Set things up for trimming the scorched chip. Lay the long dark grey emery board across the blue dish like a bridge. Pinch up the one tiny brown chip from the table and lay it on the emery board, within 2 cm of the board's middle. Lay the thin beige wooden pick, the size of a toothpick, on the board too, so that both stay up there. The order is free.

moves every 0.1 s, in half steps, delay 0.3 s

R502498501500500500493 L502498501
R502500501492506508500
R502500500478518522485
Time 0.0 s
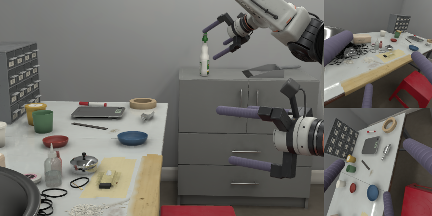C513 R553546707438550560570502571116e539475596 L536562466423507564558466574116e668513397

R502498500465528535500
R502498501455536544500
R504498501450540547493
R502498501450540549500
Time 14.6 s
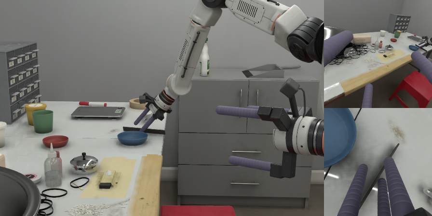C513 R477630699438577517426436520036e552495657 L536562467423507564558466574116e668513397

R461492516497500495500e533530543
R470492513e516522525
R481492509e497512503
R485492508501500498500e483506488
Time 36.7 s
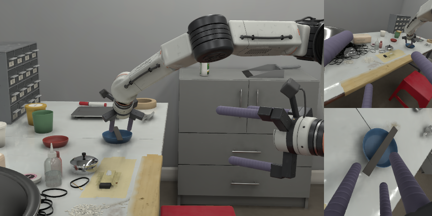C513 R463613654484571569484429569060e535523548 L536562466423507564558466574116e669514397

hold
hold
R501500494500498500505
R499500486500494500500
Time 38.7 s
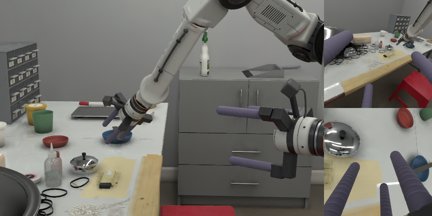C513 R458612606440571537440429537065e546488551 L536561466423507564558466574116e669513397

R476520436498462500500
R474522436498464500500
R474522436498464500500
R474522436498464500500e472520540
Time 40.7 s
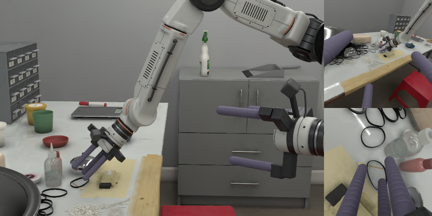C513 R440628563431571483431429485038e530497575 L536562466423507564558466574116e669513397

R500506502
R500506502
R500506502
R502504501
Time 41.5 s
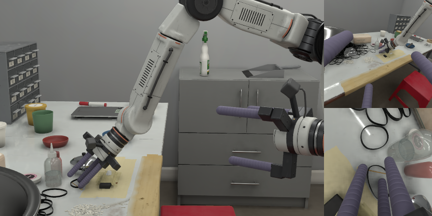C513 R438633563431570483431429485037e529501575 L536561466423507564558466574116e669513397

R503502497502492500512
R505502495502490500500
R506500492500488500521
R508502492500486498500e494504520
R508504490501488498510e495506514
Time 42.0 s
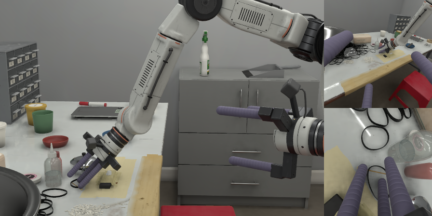C513 R437632562431570481432429483046e528501578 L536562466423507564558466574116e669513397

R506502490502490500500
R508504490502490500509
R508502490502490500500
R508504490501492498510
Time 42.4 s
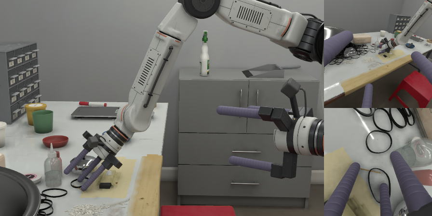C513 R438631560433570475434429477069e528500583 L536561466423507564558466574116e668513397

R508502490502492500500
R508504490502492500510
R508502490502494500500
R508504490502496500510
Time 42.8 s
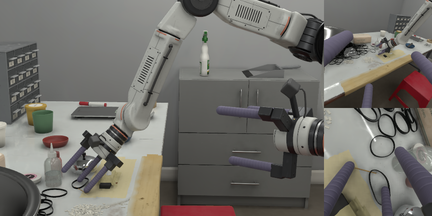C513 R439630558435570471435429473088e527499586 L536562466423507564558466574116e668513397

R508502490502494500500
R508504492502496500504
R506502492502496500500
hold
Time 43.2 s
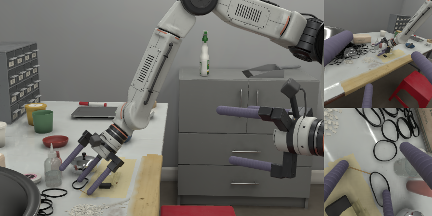C513 R439630555436570468436429470109e527499587 L536561466423507564558466574116e668513397

hold
R504502499
R504494499
R504484501
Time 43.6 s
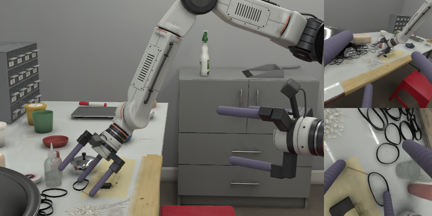C513 R440629554437571467436429469113e527499588 L536562466423507564558466574116e668513397

R504472501500502500500
R508470500495506497460
R513478493487514491460
R514492488482520486460
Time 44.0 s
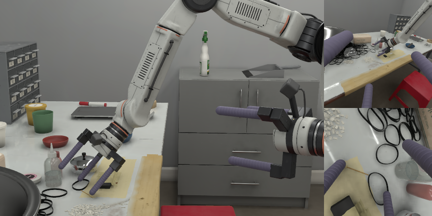C513 R440626554437571468436429469113e529496588 L536562466423507564558466574116e669513397

R511498487480522484460
R513500487480524484471
R515500486479524482500
R515500486477524483500
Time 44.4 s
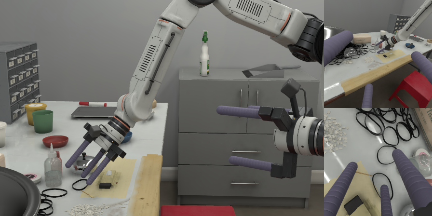C513 R443624551440573467427433487073e529493592 L536562466423507564558466574116e669513397

R514498488478524485500
R515500486480522484500
R515500484480524484500
R513500487477524483500
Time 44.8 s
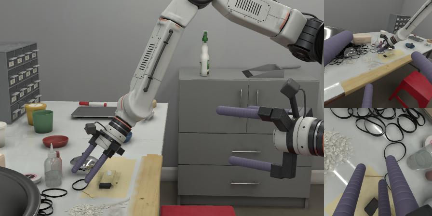C513 R446624548443575466419443512044e529493596 L536562466423507564558466574116e669513397

R513498487477522483500
R514498488480522484500
R512498489485518487500
R508498492488514493500
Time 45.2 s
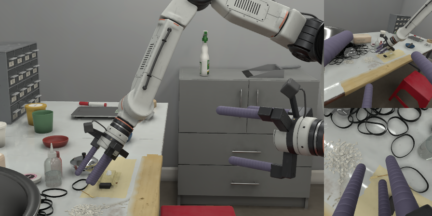C513 R449625545446576464417458536044e529494600 L536562466423507564558466574116e669513397

R505498495493508496500
hold
hold
hold
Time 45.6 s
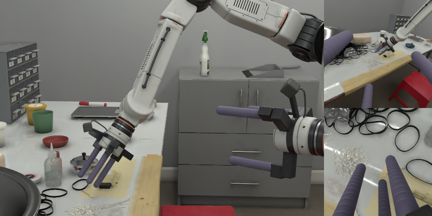C513 R450625543448577463419468549044e529495602 L536562466423507564558466574116e669513397

R496506499
R489512496
R485518495
R484520494
R491514496
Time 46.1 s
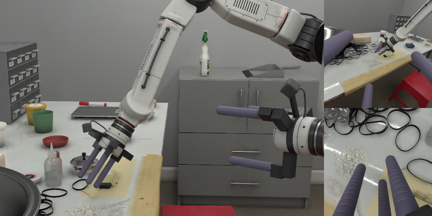C513 R449626542448577463419468549044e528497601 L536561466423507564558466574116e669513397

R498506499
R502504501
R500504502
R500504502
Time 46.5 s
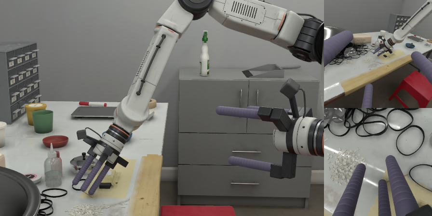C513 R446630541448577463418468548044e526501600 L536562466423507564558466574116e669513397

hold
hold
R506502501500502500500
R514502499500508500500e502492465
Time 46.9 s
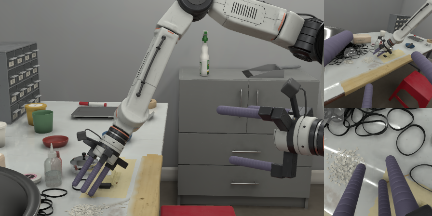C513 R446630541448577463419468548043e526502600 L536561466423507564558466574116e669513397

R524504496500514500500e508482438
R534504494500520500500e513478425
R540504497500526500500e518476413
R545504498500530498500e524476404
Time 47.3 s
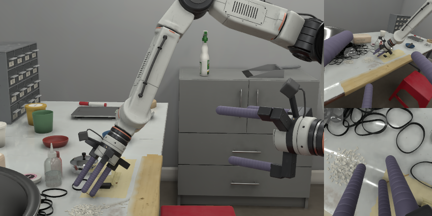C513 R448630540445576466422468553043e527498594 L536562467423507564558466574116e668513397

R548504501501532498500e529480405
R549504507502532500500e532486410
R548504513500532500500e533490416
R547504517500532500500
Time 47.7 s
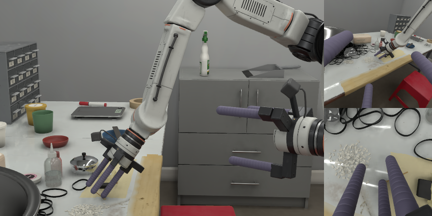C513 R457630539440577478435468569043e532492575 L536562466423507564558466574116e668513397

R541504525501530498500
R537504534501530498500
R533504542500530500500
R530502548500530500500
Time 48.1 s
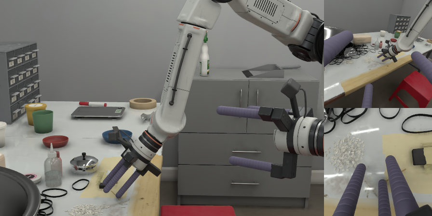C513 R467630543436576493452468582043e540489560 L536562466423507564558466574116e668513397

R527504551501530498500e520504464
R527504551502530500500e520506462
R528502549502528500500e517506469
R527504551502528500500e513506476
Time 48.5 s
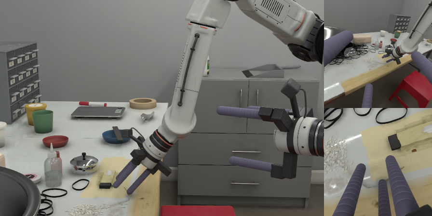C513 R473630552436577507472468591043e544488554 L536562466423507564558466574116e668513397

R525504552500530500500e504506491
R525504554500530498500e495502505
R521504555501530498500e495504503
R521504555502530500500e497506497
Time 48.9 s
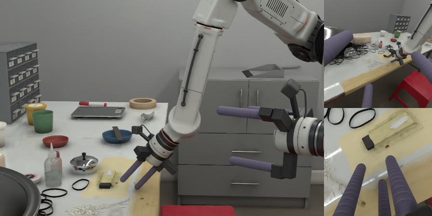C513 R478630560438576519490468594043e546488550 L536562466423507564558466574116e668513397

R523502552502528500500e499506496
R521504553502528500500e496508499
R521504553502528500500e493508504
R523504554500530500500e490506511
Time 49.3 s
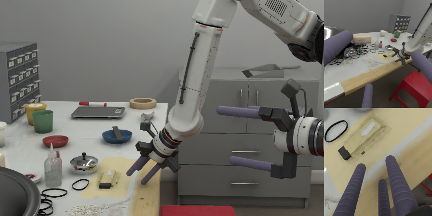C513 R483630572445577534513468594043e546487552 L536562466423507564558466574116e668513397

R523504554500530500500e487506513
R521504553502528500500e485506516
R519504547502524500500e486506518
R518504539502522500500e487506515
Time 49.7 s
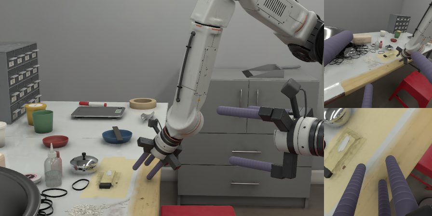C513 R487630582453577543531469590043e545487553 L536562466423507564558466574116e668513397

R511502530500516500500e489506513
R507504521500510500500e492506508
R505504513
hold
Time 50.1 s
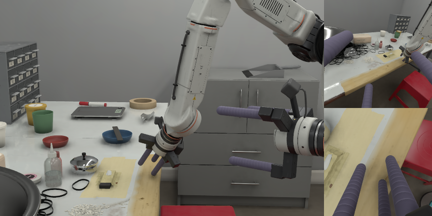C513 R491630590462577551547469582043e542486558 L536562466423507564558466574116e668513397

hold
hold
R501498504
R501494504
R502490501503496497500
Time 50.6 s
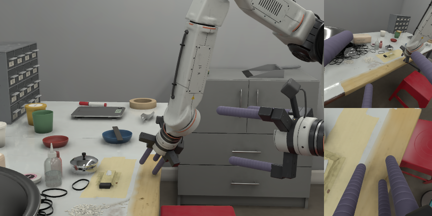C513 R492630592463577552549468581043e542486559 L536562466423507564558466574116e668513397

R506488501508490492487
R512492499512482489500
R516498498515476486500
R518502498517476484500
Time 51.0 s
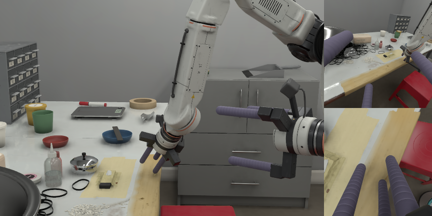C513 R493629592464576553545464582044e543485558 L536561466423507564558466574116e669513397

R516502498517476484500
R516502498517476484500
R516502498517476484500
R516502500517476484500e510512473
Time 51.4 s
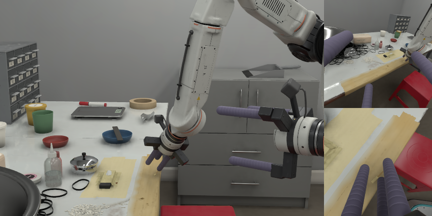C513 R496629591462574556525450583031e545486554 L536562466423507564558466574116e669513397

R516502500517476484500
R518502498517476484500e500510492
R518502498516476482500e493508504
R515502501516476482500e498508499
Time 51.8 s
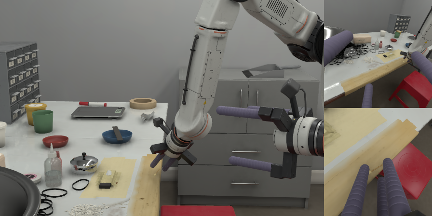C513 R499629590461571558502437578031e547488548 L536562466423507564558466574116e668513397

R515502501517476484500e497510497
R516502498517474484500e494508501
R516502498517476484500e497508497
R512502499514482488500e499508494
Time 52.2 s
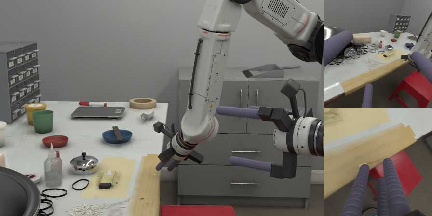C513 R503630589459569560479429567031e547489548 L536562466423507564558466574116e668513397

R510500500508486492500e498506499
Re497502503
hold
R500500502500500500500
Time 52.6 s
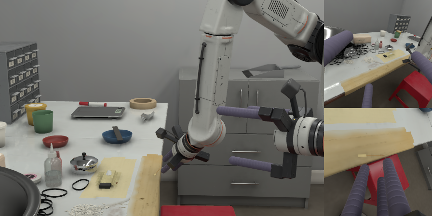C513 R506630589457567561462426555031e547490547 L536562466423507564558466574116e669513397

hold
R500500502500500500513
R499498502496498501500
R494498501492496502500
R490496500486494503500
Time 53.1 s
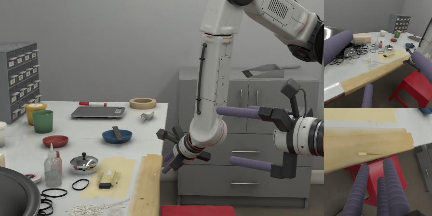C513 R506630588457567561461426554031e547490547 L536562466423507564558466574116e668513397

R486496501479490505500
R485494499474488504500e497476530
R485494499474488504500e491476539
R483494498475486506500e478476563
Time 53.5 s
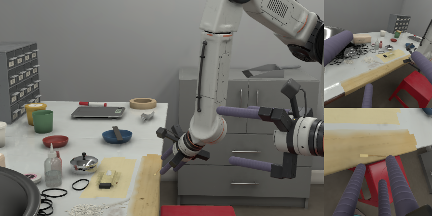C513 R504630588453570553460429559044e546487552 L536562466423507564558466574116e668513397

R483494498473486507500e473480583
R483494498472486505500e471482595
R483492496470486505500e472484607
R481492496471486507500
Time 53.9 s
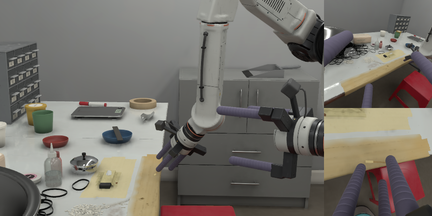C513 R500629587446577534457440567044e543481565 L536562466423507564558466574116e669513397

R481492496471484507500
R483490496471484507500
R487490497473486507500
R491492496479490505500
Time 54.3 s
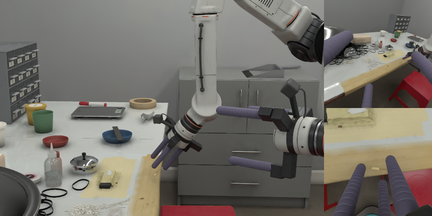C513 R496627586440580511452454574044e537479590 L536562466423507564558466574116e668513397

R493494498484492504500
R495496497490494502500
R498496499
hold
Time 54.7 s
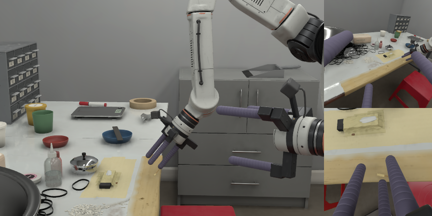C513 R493626585437577491446466577044e537480612 L536561467423507564558466574116e668513397

hold
hold
R496504501
R490512500
